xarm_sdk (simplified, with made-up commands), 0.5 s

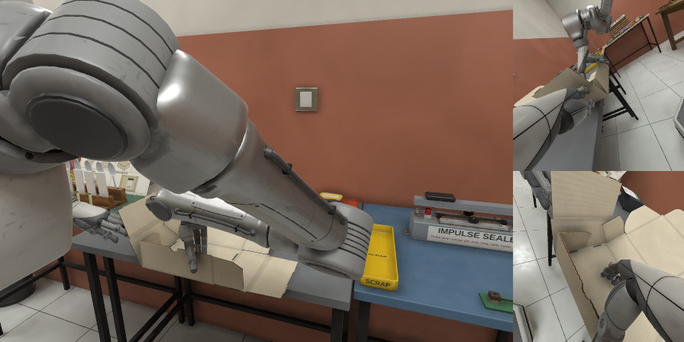R 473 -34 830, -24 -14 -96, 84 46 -28, 104, tips 7 -23 127, 25 124 127, 6 128 125, -11 122 126. L 454 240 825, 7 -20 -98, -30 93 -22, 39, tips 30 -104 101, 29 -154 105, 4 -163 113, -19 -156 105. Base. Camera -113 -439 1265, 90 35 -28, 36 -93 -2
right.set_servo_cartesian([473.1, -33.9, 829.8, -163.8, 0.4, 118.9])
right.set_gripper_position(850)
right.move_thumb(7.2, -22.9, 127.0)
right.move_index(24.9, 123.6, 126.8)
right.move_middle(5.8, 127.9, 124.8)
right.move_ring(-11.3, 122.3, 126.2)
left.set_servo_cartesian([453.6, 239.6, 824.9, -167.5, 0.4, -162.1])
left.set_gripper_position(316)
left.move_thumb(30.3, -104.2, 101.3)
left.move_index(28.6, -154.4, 105.3)
left.move_middle(4.5, -163.5, 112.9)
left.move_ring(-19.4, -156.5, 105.2)
base.move(0.0, 0.0, 0.0)

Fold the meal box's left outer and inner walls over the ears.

right.set_servo_cartesian([470.6, -35.5, 824.6, -162.1, 0.0, 119.0])
right.move_thumb(6.2, -24.0, 126.1)
right.move_index(25.0, 124.2, 127.2)
right.move_middle(6.8, 126.2, 126.5)
right.move_ring(-11.4, 122.2, 126.3)
left.set_servo_cartesian([464.2, 337.8, 871.0, -174.5, -3.4, -146.3])
left.set_gripper_position(330)
left.move_thumb(30.0, -104.2, 101.3)
left.move_index(28.6, -155.2, 103.6)
left.move_middle(4.6, -165.7, 109.5)
left.move_ring(-19.5, -156.6, 105.1)
